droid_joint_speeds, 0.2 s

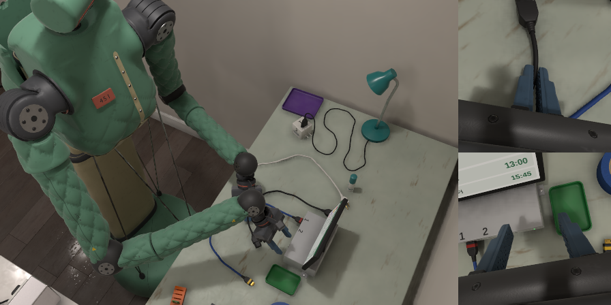R joints 25 11 -50 103 4 -84 -137, 726 88 140, 55 9 -83, 17 -99 0, 58. L joints -16 13 -10 117 33 -66 141, 535 136 21, 42 -49 -77, -76 -65 0, 6. Torso joints 912. Camera 1088 -503 1663, -40 41 -82, 77 64 -6

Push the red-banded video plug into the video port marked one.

[0.00, 0.00, 0.00, 0.00, 0.00, 0.00, 0.00, 0.47, 0.00, -0.01, 0.00, -0.03, 0.00, 0.02, -0.01, 1.00, 0.000]
